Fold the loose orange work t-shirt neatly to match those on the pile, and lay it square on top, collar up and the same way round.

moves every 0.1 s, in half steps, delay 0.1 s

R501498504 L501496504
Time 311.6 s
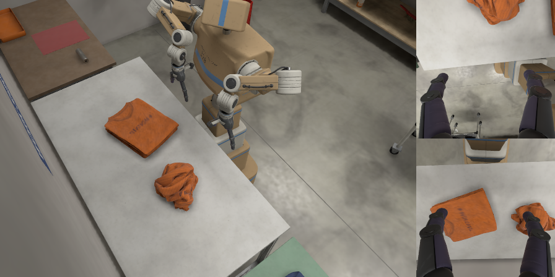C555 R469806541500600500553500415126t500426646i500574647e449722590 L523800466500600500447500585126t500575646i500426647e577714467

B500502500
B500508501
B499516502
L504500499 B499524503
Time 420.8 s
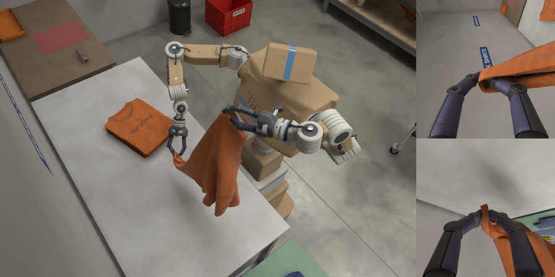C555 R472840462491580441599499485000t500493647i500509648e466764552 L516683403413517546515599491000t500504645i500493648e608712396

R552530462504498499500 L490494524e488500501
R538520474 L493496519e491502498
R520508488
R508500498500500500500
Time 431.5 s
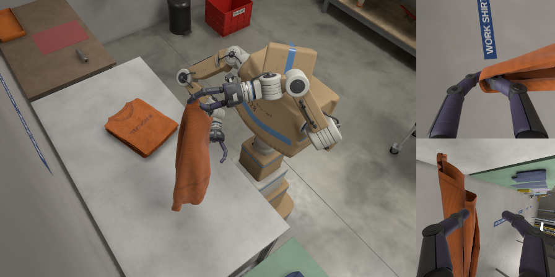C555 R513829452495527404600500495056t500464646i500536646e481808563 L491686414403517482517599503000t500504645i500493648e594707409

R498504501498506501500 L476502511500478500500
R499502502498506501500 L482500509500482500500
R501500502498504501500 L490500507500486500500
L497498503
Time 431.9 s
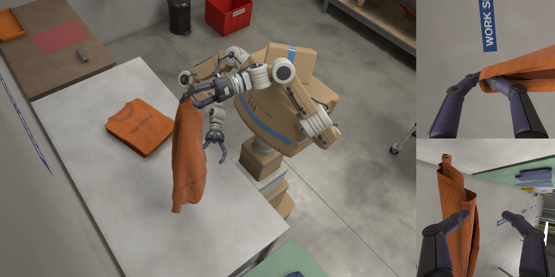C555 R512830452491526404600500491056t500464646i500536646e483810563 L485687416407517468517598505000t500504645i500493648e588705419

hold
hold
hold
L504498501
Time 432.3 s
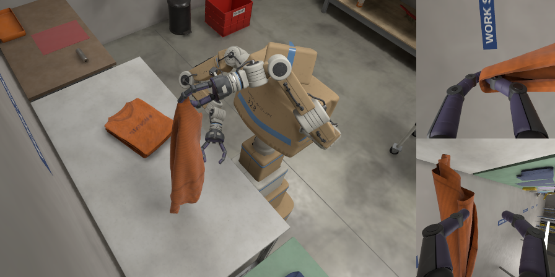C555 R512830452491526404600500491056t500464646i500536646e483810563 L485687415408518466517598506000t500504645i500493648e588705420

hold
hold
hold
hold
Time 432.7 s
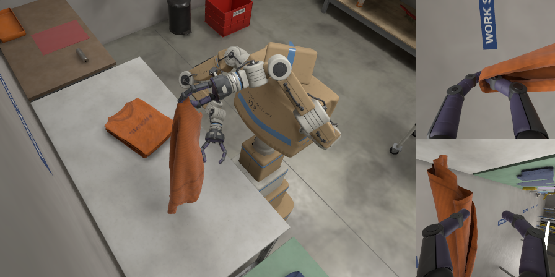C555 R512830452491526404600500491056t500464646i500536646e483810563 L485687416408517466517598506000t500504645i500493648e588705420

hold
hold
R504498499 L506496498
hold
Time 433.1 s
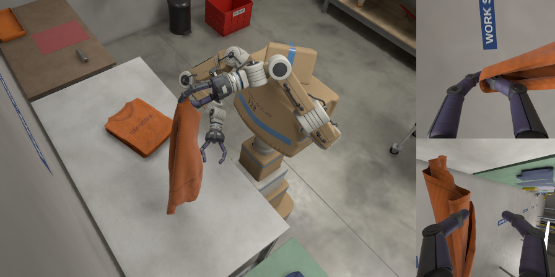C555 R512830452491526404600500491056t500464646i500536646e483810563 L485687416407517466517598506000t500504645i500493648e588705420

L506496498
hold
hold
hold
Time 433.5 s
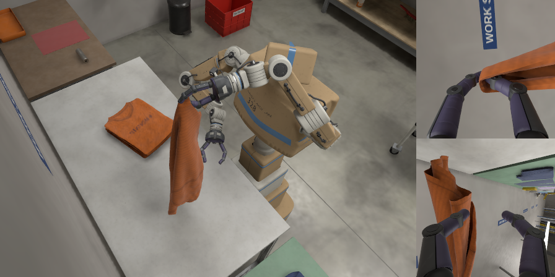C555 R512830452491526404600500491056t500464646i500536646e483811563 L485687415407517466517598506000t500504645i500493648e588705420

hold
hold
hold
hold
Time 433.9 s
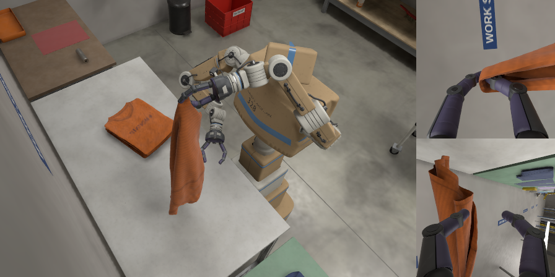C555 R512830452491526404600500491056t500464646i500536646e483811563 L485687415407517466517598506000t500504645i500493648e588705420

hold
hold
hold
hold
hold
